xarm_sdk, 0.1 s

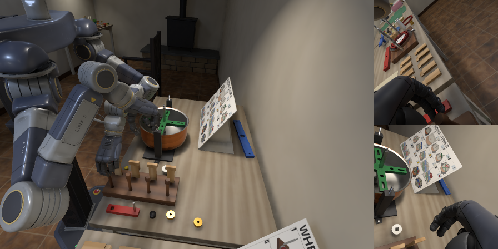R 361 -199 313, 0 0 -100, 82 58 0, 40, tips 15 19 124, 23 74 125, 6 74 125, -10 40 66, -21 39 59. L 220 -213 131, 0 0 -100, 17 98 0, 14, tips 15 -29 124, 24 -61 125, 7 -56 126, -10 -40 66, -22 -39 59. Base. Camera 441 -714 696, 9 81 -57, 100 -7 7
right.set_servo_cartesian([361.2, -199.2, 312.6, 179.9, -0.1, 125.1])
right.set_gripper_position(356)
right.move_thumb(14.7, 19.1, 124.0)
right.move_index(23.3, 74.5, 125.1)
right.move_middle(5.9, 74.1, 125.3)
right.move_ring(-9.7, 40.0, 65.7)
right.move_little(-21.4, 38.8, 59.4)
left.set_servo_cartesian([219.8, -213.1, 131.0, -180.0, -0.2, 170.1])
left.set_gripper_position(127)
left.move_thumb(15.0, -28.8, 124.3)
left.move_index(23.8, -60.6, 125.3)
left.move_middle(6.7, -55.7, 125.9)
left.move_ring(-9.7, -40.0, 66.2)
left.move_little(-21.6, -39.2, 59.2)
base.move(0.0, 0.0, 0.0)

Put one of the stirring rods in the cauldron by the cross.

right.set_servo_cartesian([361.1, -199.1, 312.6, 179.8, 0.0, 125.1])
right.set_gripper_position(357)
right.move_thumb(14.8, 18.7, 123.7)
right.move_index(23.4, 74.3, 125.1)
right.move_middle(5.5, 74.0, 125.2)
right.move_ring(-9.7, 40.2, 65.1)
right.move_little(-21.3, 38.7, 59.4)
left.set_servo_cartesian([220.3, -213.8, 154.8, -179.9, -0.2, 170.1])
left.set_gripper_position(82)
left.move_thumb(15.0, -33.8, 123.3)
left.move_index(23.7, -58.6, 125.2)
left.move_middle(6.6, -55.3, 124.8)
left.move_ring(-9.7, -40.0, 65.3)
left.move_little(-21.4, -39.2, 58.8)
base.move(0.1, 0.0, 0.0)
